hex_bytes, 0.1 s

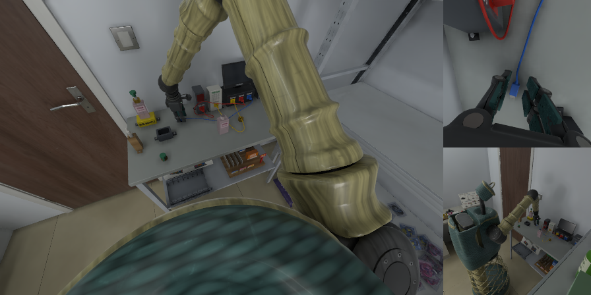R -237 573 676, 1 99 17, 5 17 -98, 33. Base. Head -20 52. Camera 613, 0 79 61, 100 0 0

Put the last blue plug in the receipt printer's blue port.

80C7EB8547517EA7CEB4C800800800800800
